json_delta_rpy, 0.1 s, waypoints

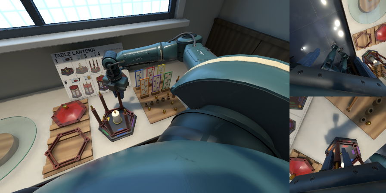R 459 -287 918, 1 0 -100, -92 -39 0, 25. L 329 262 1200, -1 0 -100, 48 -88 0, 110. Base. Head -49 48. Camera 81 -60 1372, 44 -51 -74, -76 -66 0

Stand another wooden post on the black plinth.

{"right": {"position": {"x": 0.1, "y": -1.3, "z": 1.1}, "rotation": {"roll": 0.0, "pitch": 0.2, "yaw": 0.0}, "grip": 0.27}, "left": {"position": {"x": 0.7, "y": -0.8, "z": 0.3}, "rotation": {"roll": 0.1, "pitch": 0.1, "yaw": -0.5}}, "base": {"forward": 0.3, "left": -0.1, "turn_left": 0.0}, "head": {"pan": 1.0, "tilt": -0.3}}
